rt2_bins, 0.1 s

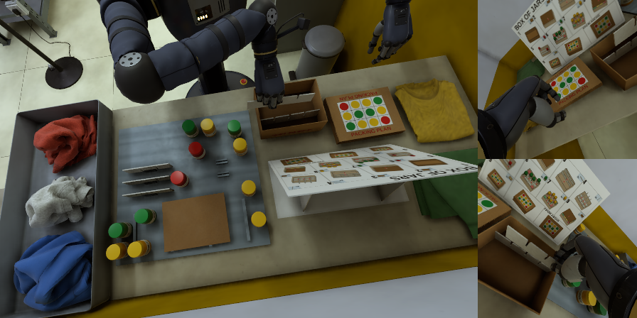R 444 37 139, 0 0 -100, 97 -26 0, 0, tips 16 42 124, 21 56 124, 4 54 123, -10 40 66, -22 39 59. L 473 378 152, 0 0 -100, -94 33 0, 13, tips 15 -27 124, 15 -66 125, 7 -44 74, -10 -40 66, -22 -39 59. Base. Camera 729 -193 733, -27 8 -96, 47 88 -6

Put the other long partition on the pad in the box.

0 124 140 127 128 128 129 255 128 128 128 128 128 128 128 128 128 128 128 128 128 128 128 128 128 128 128 128 128 221 128 128 128 128 128 128 128 128 128 128 128 128 128 128 128 128 128 128
